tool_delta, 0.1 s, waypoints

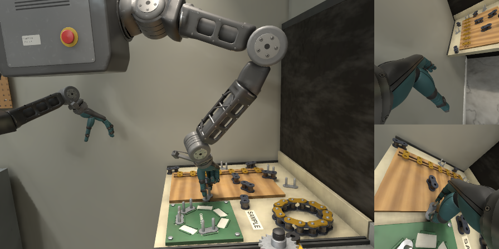R 53 411 880, 0 100 0, 45 0 89, 23, tips 15 20 125, 15 73 126, 7 43 75, -10 40 66. L -410 247 1131, 1 100 -1, -80 0 -61, 96, tips 15 12 123, 21 -106 124, 4 -106 125, -13 -107 122. Base. Camera 456, -1 18 98, 100 5 0

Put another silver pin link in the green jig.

R500500500501499502499t500502499i500498500m500500500r500500500 L499500500500500498500t500500500i500500500m500500500r500500500 B500500500
